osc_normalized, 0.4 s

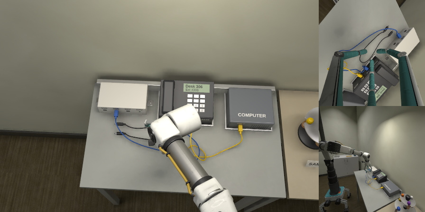R 632 -219 123, 13 31 -94, 87 42 26, 36, tips 0 -24 199, 21 12 199, -21 12 200. Base. Camera 267 -347 1248, 38 12 -92, 29 -96 -1

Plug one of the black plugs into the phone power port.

[-0.033, 0.443, -0.174, -0.171, 0.108, 0.333, 0.59, 0.000, 0.000, 0.000, 0.000, 0.000, 0.000, 0.000, 0.000, 0.000, 0.000, 0.000, 0.000]
